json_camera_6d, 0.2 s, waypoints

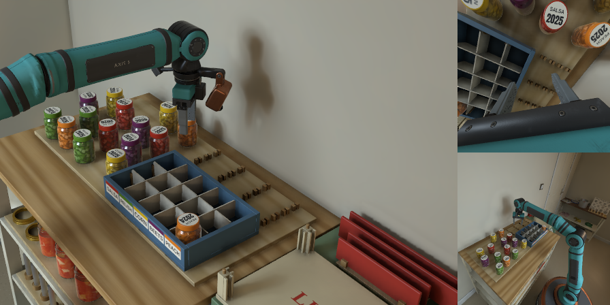R -107 -78 1589, -3 85 52, 21 -50 84, 68. Camera 946, 3 -85 -53
{"arm": {"position": [-0.107, -0.078, 1.589], "rotation": [-0.977, -0.131, 0.167, 0.211, -0.503, 0.838], "gripper": 0.068}}

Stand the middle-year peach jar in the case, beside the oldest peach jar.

{"arm": {"position": [-0.113, -0.113, 1.651], "rotation": [-0.982, -0.118, 0.146, 0.187, -0.515, 0.837], "gripper": 0.068}}
